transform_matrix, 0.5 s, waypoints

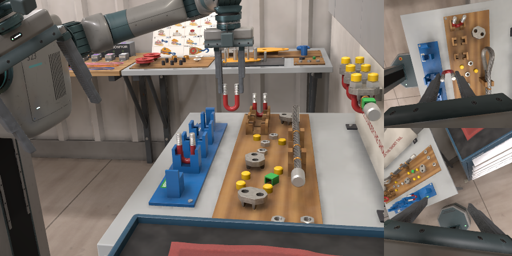R 418 -404 239, 24 27 -93, -46 -81 -36, 128. L 593 168 147, 0 0 -100, 100 6 0, 46. Camera 818 -1006 447, -27 91 -33, 96 26 -6
right matrix: 0.851 -0.465 0.245 0.418 -0.520 -0.810 0.270 -0.404 0.073 -0.357 -0.931 0.239; gripper: 0.128
left matrix: -0.061 0.998 0.005 0.593 0.998 0.060 0.005 0.168 0.004 0.005 -1.000 0.147; gripper: 0.046

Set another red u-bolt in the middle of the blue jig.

right matrix: 0.851 -0.464 0.245 0.418 -0.520 -0.811 0.270 -0.404 0.073 -0.357 -0.931 0.239
left matrix: -0.060 0.998 0.000 0.519 0.998 0.060 -0.001 0.028 -0.001 0.000 -1.000 0.139; gripper: 0.036
